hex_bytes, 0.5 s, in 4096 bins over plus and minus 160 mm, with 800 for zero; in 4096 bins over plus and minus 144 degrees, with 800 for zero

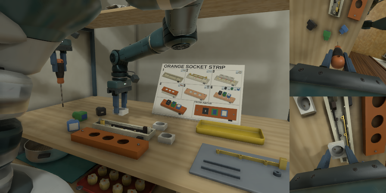R -101 199 707, 0 100 0, -44 0 -90, 45. L -352 36 730, 2 100 0, -40 0 -92, 33. Base. Camera 281, 0 20 98, 100 -1 0

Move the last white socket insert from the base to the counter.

B524FE948800800800AE8800800800800800800FFF800800800
